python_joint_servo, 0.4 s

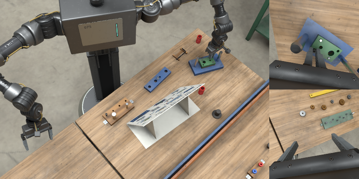R joints 109 52 -117 112 -67 -18 -57, 560 -391 271, 40 -11 -91, 35 -90 26, 110. L joints 73 107 -126 97 -38 -1 -78, 116 684 66, 0 0 -100, 41 -91 0, 11. Torso joints 902. Base. Camera 1122 -52 1679, -47 11 -88, 21 98 1
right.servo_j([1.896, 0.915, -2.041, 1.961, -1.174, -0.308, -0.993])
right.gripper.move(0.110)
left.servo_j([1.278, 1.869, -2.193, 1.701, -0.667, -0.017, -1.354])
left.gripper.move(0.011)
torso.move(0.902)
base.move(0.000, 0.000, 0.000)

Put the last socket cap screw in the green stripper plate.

right.servo_j([1.896, 0.917, -2.042, 1.961, -1.174, -0.309, -0.993])
left.servo_j([1.270, 1.884, -2.158, 1.718, -0.693, -0.021, -1.360])
left.gripper.move(0.024)
